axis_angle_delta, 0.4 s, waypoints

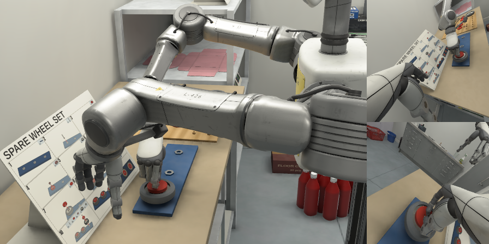R 496 126 63, 0 0 -100, -8 100 0, 4, tips 17 36 122, 20 64 124, 7 48 68, -11 46 60. L 501 444 231, 0 0 -100, -71 70 -1, 104, tips 9 10 133, 25 -112 135, 6 -113 135, -11 -113 131. Base. Camera 190 1121 708, 20 -89 -41, -98 -20 -4

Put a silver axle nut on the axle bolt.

right position: -0.1 0.0 0.4; rotation: -0.01 0.00 1.00 45.4; gripper: 0.7; thumb: 0.0 -0.2 0.0; index: 0.0 0.2 0.0; middle: 0.0 0.0 0.0; ring: 0.0 0.0 0.0
left position: 0.1 -0.1 0.0; rotation: 0.94 0.33 0.01 0.1
base: 0.0 0.0 0.0
